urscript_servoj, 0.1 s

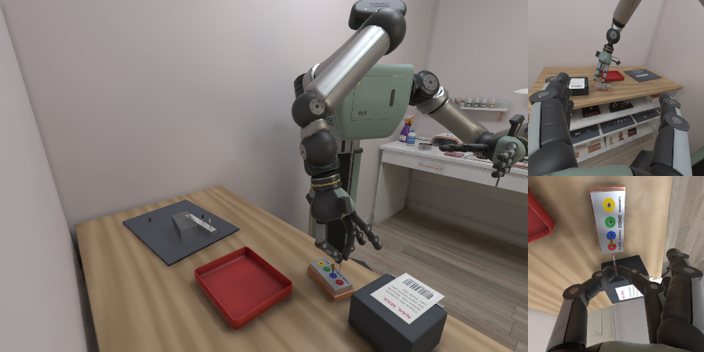R joints 116 -9 131 102 59 3 82, 571 -368 106, 27 16 -95, -19 98 11, 0, tips 0 -10 145, 23 78 145, 0 8 147, -23 80 145. L joints 27 44 -21 112 -57 31 143, 478 50 267, 0 -100 -7, -100 -1 5, 126, tips 0 76 145, 23 -74 147, 0 -74 147, -23 -74 147. Torso joints 692. Base. Camera 988 -640 453, -92 23 -33, 25 97 -1
servoj([2.0329, -0.1606, 2.2875, 1.7755, 1.0218, 0.0441, 1.4321]) # right
rq_move(254) # right
set_thumb([0.000, -0.010, 0.145]) # right
set_index([0.023, 0.078, 0.145]) # right
set_middle([0.000, 0.008, 0.147]) # right
set_ring([-0.023, 0.080, 0.145]) # right
servoj([0.4661, 0.7764, -0.3643, 1.9603, -0.9868, 0.5374, 2.4956]) # left
rq_move(0) # left
set_thumb([0.000, 0.076, 0.145]) # left
set_index([0.023, -0.074, 0.147]) # left
set_middle([0.000, -0.074, 0.147]) # left
set_ring([-0.023, -0.074, 0.147]) # left
set_torso([0.692])
set_base([0.000, 0.000, 0.0000])

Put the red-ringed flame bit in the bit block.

servoj([1.9990, -0.1584, 2.3001, 1.7563, 1.0031, 0.0266, 1.4425]) # right
rq_move(255) # right
set_thumb([0.000, -0.004, 0.142]) # right
set_middle([0.000, -0.002, 0.143]) # right
set_ring([-0.023, 0.081, 0.144]) # right
